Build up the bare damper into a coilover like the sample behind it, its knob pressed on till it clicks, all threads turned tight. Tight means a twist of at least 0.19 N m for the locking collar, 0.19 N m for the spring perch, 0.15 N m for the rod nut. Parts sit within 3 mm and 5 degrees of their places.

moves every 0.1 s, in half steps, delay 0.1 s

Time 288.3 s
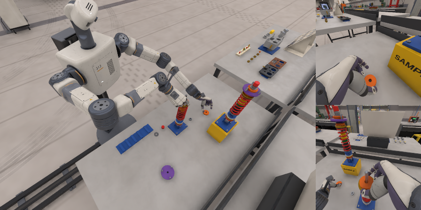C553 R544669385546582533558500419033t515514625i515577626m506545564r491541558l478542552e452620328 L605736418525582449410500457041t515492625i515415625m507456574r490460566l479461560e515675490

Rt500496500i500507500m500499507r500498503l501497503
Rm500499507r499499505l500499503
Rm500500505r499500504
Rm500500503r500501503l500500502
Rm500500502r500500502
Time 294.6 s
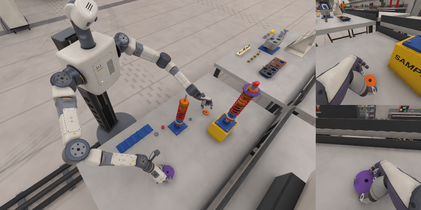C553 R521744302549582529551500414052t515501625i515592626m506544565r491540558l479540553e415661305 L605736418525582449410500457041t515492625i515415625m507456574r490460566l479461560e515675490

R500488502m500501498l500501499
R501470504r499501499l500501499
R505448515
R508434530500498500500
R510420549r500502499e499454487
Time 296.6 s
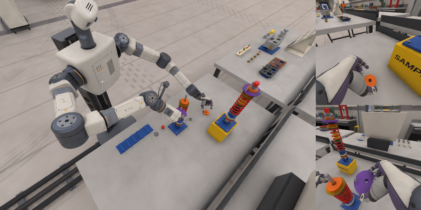C553 R534662363539582542574500432053t515501625i515592626m506545563r490543556l478541551e430614310 L605736418525582449410500457041t515492625i515415625m507456574r490460566l479461560e515675490

R514414567500488500500e526454532
R510438547500492500500
R506462528502494500500
hold
R502496502
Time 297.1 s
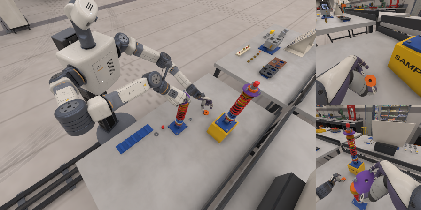C553 R536649374535582545578500438053t515501625i515592626m506545563r490543556l478541551e434607315 L605736419525582449410500457041t515492625i515415625m507456574r490460566l479461560e515675490

hold
hold
R513498515
R526498532
R537500547498498500500
R539502547e541496538
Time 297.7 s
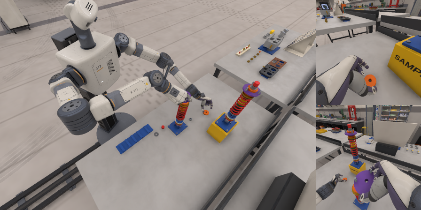C553 R539648378535582545578501438053t515501625i515592626m506545563r490543556l478541551e440607319 L605736418525582449410500457041t515492625i515415625m507456574r490460566l479461560e515675490

R529510535500498500500e532500530
R514520519e517506514
R503532505e510516502
R500542500500500498500e507520497
R500556500e507528495
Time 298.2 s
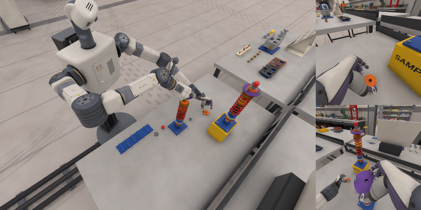C553 R544653384535582545579500439053t515501625i515592626m506545563r490543556l478541551e445609323 L605736418525582449410500457041t515492625i515415625m507456574r490460566l479461560e515675490

R500566500e509534496
R500556500e509530498
R500536500
R498514500t502515500i500486500
hold
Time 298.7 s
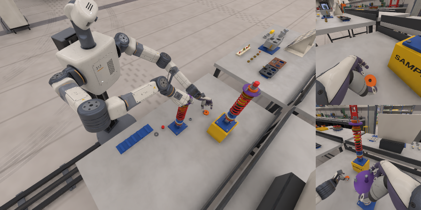C553 R544665384535582546579500439053t515501625i515592626m506545563r490543556l478541551e446615322 L605737418525582449410500457041t515492625i515415625m507456574r490460566l479461560e515675490

hold
R500500500
hold
Rt500514501i501487501
Rt500508502i501494502m500500501
Rt500499501i501504501m500499505r500498502l500500501
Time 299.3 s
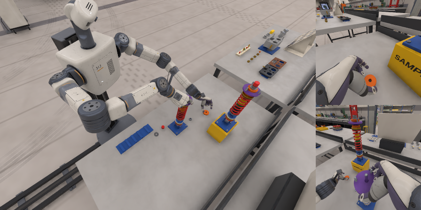C553 R544665384535582545579500439053t516501624i515592625m506545563r490543556l478541551e446615322 L605736418525582449410500457041t515492625i515415625m507456574r490460566l479461560e515675490

Rt500493500i500508500m500500506r500499503
Rt500488498i500511498m500500506r500498508l500499504
Ri500509498m500500506r500499505l501498507
Rm500499505
Rr500500502
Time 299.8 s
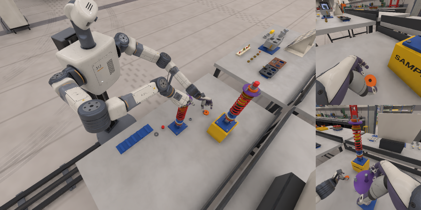C553 R544665384535582545579500439070t515489624i515604624m506544572r490541563l479540557e446615322 L605737418525582449410500457041t515492625i515415625m507456574r490460566l479461560e515675490

Rt500499500
Rr500500502l500500501
Rr500500502 L500502500
R493488492 L500516500
R485472482t500503501i500497501 L500534500
R471478473498490502500t500515501i500488501 L498544500
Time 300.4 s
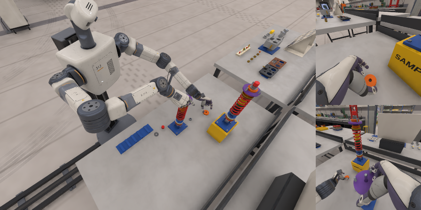C553 R543664384535582545579500439070t516488623i515604624m506543574r490541566l479539560e446615322 L606738419525582449410500457041t515492625i515415625m507456574r490460566l479461560e515676490

R460502469495478503500i500488501 L498540500t500497500i500503500
R447544470493460505500t500511498i500489496e449514454 L500526498t500496500i500505500
R439578472490446506500t500507494i500490489e447530452 Lt500496500
R433606477490440506500t500511487i500501500e454542457 L500504500t500496500i500505500
R435614480489440504500t500510484i500508504e463546465 Li500505500
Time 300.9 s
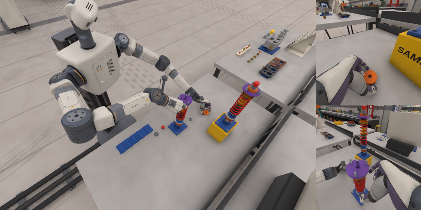C553 R531672377519585548593500464042t516507621i515584619m506543574r490541566l479539560e435616313 L605745418525582448410500457036t515488625i515420625m507456574r490460566l479461560e514679486

R439620480489442502500t500509490i500505505e469544473 Lt500497500i500505500
R441624481487444501500t499499504i501488493m500500499r500500499l500500499 Lt500496500i500505500
R447628482490448500500t500500502i500489490m500501500r500499500l501500500 Lt500496500i500505500
R449632483490452500500t500501496i501489484 Lt499500500i500501500
R454632486490456498500t500501493i501494489m500500501r500500501l500500501 Lt499496499i500504499r500500499l500500499
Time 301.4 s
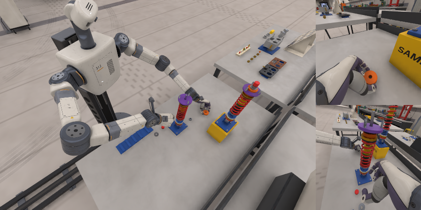C553 R516702372496590544600500509032t516515612i515581616m506544574r490540565l479539559e428629306 L605745418525582449410500457030t516486625i515426626m507456574r490460566l479461560e514679486

R456634488490460498500t500501496i500498494e489598502 Lt500492499i501507499m500500497r500500497l501500497
R461634489493464496500e488596508
R467628491495468497500t500502500i500499500 Lt500492499i501508499m500500497r500500497l501500497
R475604492495476497500 Lm500500497r500500497l500500497
R482576496496484499500 Lm500500497
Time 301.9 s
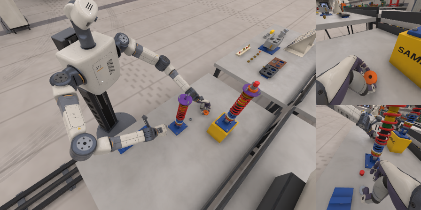C553 R506734369485592536592500538027t516518607i516576608m506544575r490540566l478539560e425653307 L605745418525582449410500457029t516485624i515427625m507456570r490460563l479461557e514679486

R490540498 Lm500500497r500500497l500500498
R496516499498496500500
Lm500500497r500499497l500499498
hold
hold
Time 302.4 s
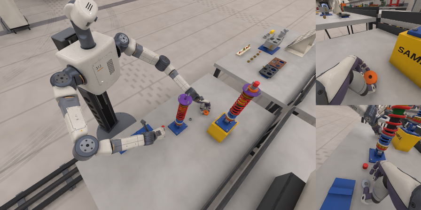C553 R504741369484593534590500543026t516518607i516575608m506544575r490540566l478539560e424661309 L605745418525582449410500457029t516485624i515427625m507456566r491459559l479460553e514679486

L498478500500502500500r499499499l500499499
L493456496500504500500
L485430493498508500500e511468545
L474420488500514500500
L463400484500520500500
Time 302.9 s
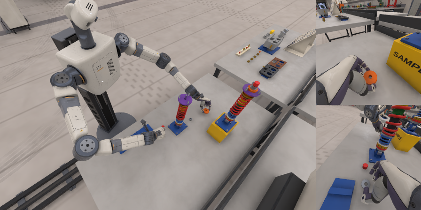C553 R504741369484593534590500543026t516518607i516575608m506544575r490540566l478539560e424661309 L603736417523582447408500460029t515485624i515427625m507456565r490458557l478459552e515676491

L450386477500526502500
L444374475500530502500e509442559
L440370475500532500500e511438554
L440370475500532500500e509440543
L439372472500532502500e507446534
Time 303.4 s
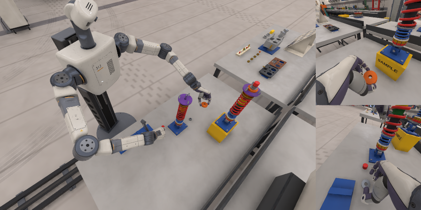C553 R504741369484593534590500543026t516518607i516575608m506544575r490540566l478539560e424661309 L589705411510582444401501483029t515485624i515427625m507456565r490458557l478459552e518662507

R500500500 L437372470500532502500e507446524
L435374469500532500500e506452520
L433372469498532500500e508450512
L429378468500530502500
L428380466500530502500
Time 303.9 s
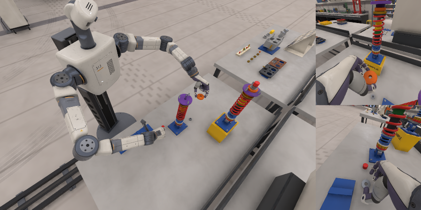C553 R504741369484593534590500543026t516518607i516575608m506544575r490540566l478539560e424661309 L574677405496582443400500507029t515485624i515427625m507456565r490458557l478459552e519652510

L424386463500530500500
L418394462500530500500
L414408461500526500500
L425438467500520502500e510470482
L444468475500512502500e507480487
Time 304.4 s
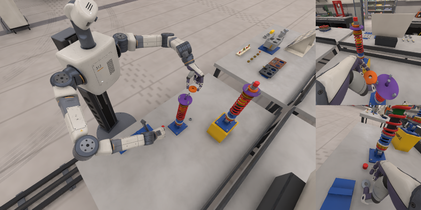C553 R504741369484593534590500543026t516518607i516575608m506544575r490540566l478539560e424661309 L554652396483582445404500530029t515485624i515427625m507456565r490458557l478459552e522643507

L470488487e503492495
hold
hold
hold
hold
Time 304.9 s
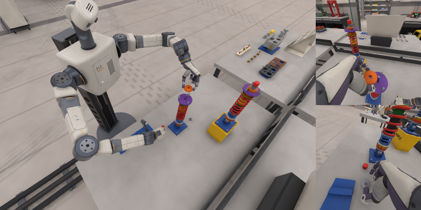C553 R504741369484593534590500543026t516518607i516575608m506544575r490540566l478539560e424661309 L548649394481582446406500533029t515485624i515427625m507456565r490458557l478459552e523640505

L494500480t501492500
L488502462
L484508453
L486514462
L491520477
L497526493
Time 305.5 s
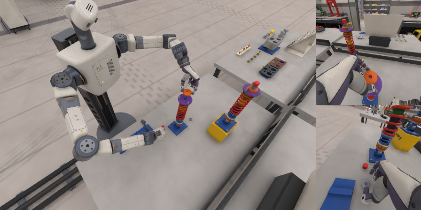C553 R504741368484593534590500543026t516518607i516575608m506544575r490540566l478539560e424661309 L545651386481582446406499533029t516485625i515427625m507456565r490458557l478459552e524641498

L500540500
L500552502
L500548500
L500532500
L498522500
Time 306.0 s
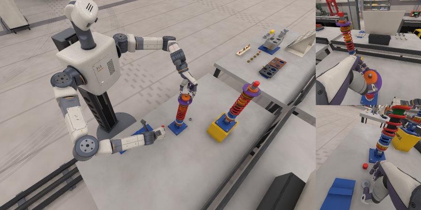C553 R504741369484593534590500543026t516518607i516575608m506544575r490540566l478539560e424661309 L545659386481582446406500533028t518484625i515426625m507456565r490458557l478459552e524645500

Lt496494499
hold
Lt493496500
hold
hold
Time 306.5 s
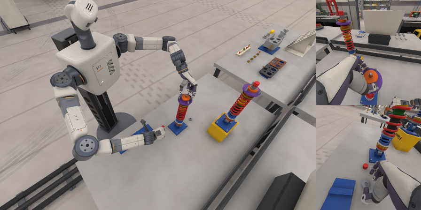C553 R504741369484593533590500543026t516518607i516575608m506544575r490540566l478539560e424661309 L545660386480581445406500533027t520483624i515426626m507456565r490458557l478459552e524646500

hold
hold
Lt493495499
hold
hold
hold
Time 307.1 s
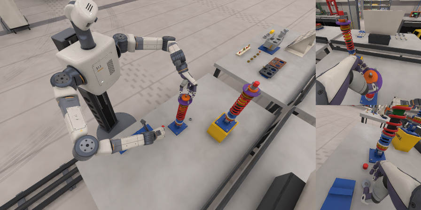C553 R504741369484593533590500543026t516518607i516575608m506544575r490540566l478539560e424661309 L545660386480581445406499533027t519483624i515426626m507456565r490458557l478459552e524646500

hold
hold
L500514498
L500506498
L500498498
L500490500
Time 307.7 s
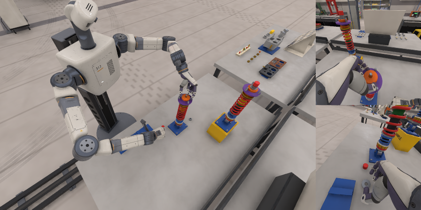C553 R504741369484593534590500543026t516518607i516575608m506544575r490540566l478539560e424661309 L545660386480582446406499533027t517483624i515426626m507456565r490458557l478459552e524646500

L500486502
L500488502
hold
hold
L502498502
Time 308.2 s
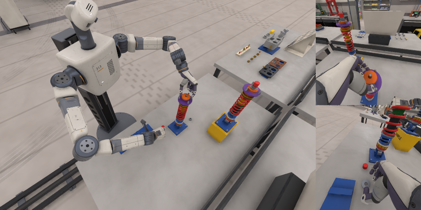C553 R504741369484593534590500543026t516518607i516575608m506544575r490540566l478539560e424661309 L545658386481582446406499533028t513484624i515426626m507456565r490458557l478459552e524645499

hold
L502504502t501493500i501509499
L500514500
L498522500
L498524500
